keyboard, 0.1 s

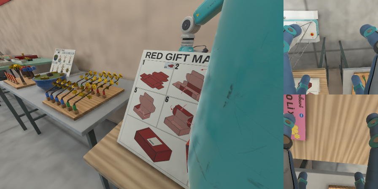R 228 147 587, -1 100 1, -92 0 -39, 126, tips 0 -72 123, 73 0 123, 0 73 123, -73 0 123. L -404 -59 -113, -1 100 2, -98 0 -21, 113, tips 0 63 123, 63 0 123, 0 -63 123, -64 0 123. Base. Head -57 27. Camera 1068, 0 45 89, 100 0 0

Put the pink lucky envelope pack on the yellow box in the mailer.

R> d16 f11 w14 e2
